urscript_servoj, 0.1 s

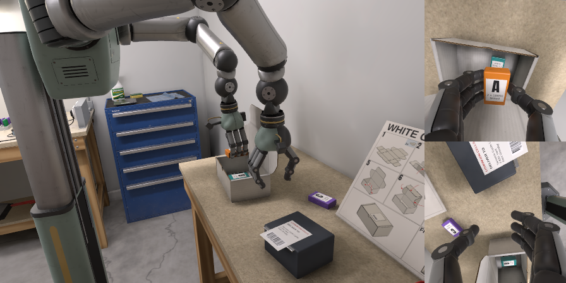R joints 99 42 -125 100 -60 1 -29, 519 -262 1011, 2 1 -100, -100 7 -2, 57, tips 0 -39 145, 23 36 146, 0 36 147, -23 37 146. L joints 88 12 -113 96 -66 -9 89, 489 23 991, 9 0 -100, -9 100 -1, 36, tips 0 28 145, 23 -26 146, 0 -25 147, -23 -25 146. Torso joints 921. Base. Camera 252 -929 1367, 15 93 -33, 98 -19 -7
servoj([1.7246, 0.7315, -2.1755, 1.7522, -1.0399, 0.0144, -0.5037]) # right
rq_move(139) # right
set_thumb([0.000, -0.039, 0.145]) # right
set_index([0.023, 0.036, 0.146]) # right
set_middle([0.000, 0.036, 0.147]) # right
set_ring([-0.023, 0.037, 0.146]) # right
servoj([1.5430, 0.2066, -1.9739, 1.6716, -1.1571, -0.1592, 1.5499]) # left
rq_move(183) # left
set_thumb([0.000, 0.028, 0.145]) # left
set_index([0.023, -0.026, 0.146]) # left
set_middle([0.000, -0.025, 0.147]) # left
set_ring([-0.023, -0.025, 0.146]) # left
set_torso([0.921])
set_base([0.000, 0.000, 0.0000])

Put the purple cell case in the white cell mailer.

servoj([1.7095, 0.6547, -2.1755, 1.6090, -1.0062, 0.0625, -0.6786]) # right
rq_move(138) # right
servoj([1.5251, 0.0679, -1.9590, 1.5593, -1.1748, -0.1519, 1.5241]) # left
rq_move(213) # left
set_thumb([0.000, -0.004, 0.131]) # left
set_index([0.023, -0.009, 0.142]) # left
set_middle([0.000, -0.006, 0.141]) # left
set_ring([-0.023, -0.007, 0.140]) # left
set_base([0.000, 0.000, 0.0002])
